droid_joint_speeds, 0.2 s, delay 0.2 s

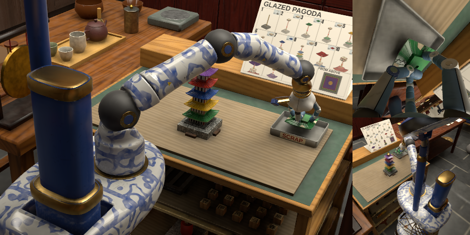R joints 28 61 -11 58 35 44 -55, 682 -334 868, 44 1 -90, 90 2 44, 42, tips 0 16 124, 33 15 148, -32 14 149. Torso joints 523. Base. Camera -944 -722 1777, 76 42 -50, 50 -87 4

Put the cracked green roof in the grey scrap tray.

[0.02, 0.08, 0.04, 0.00, 0.01, -0.08, -0.05, 0.81, 0.000, 0.000, 0.000, 0.000, 0.000, 0.000, 0.000, 0.000, 0.000, 0.000, 0.000, 0.000, 0.00]
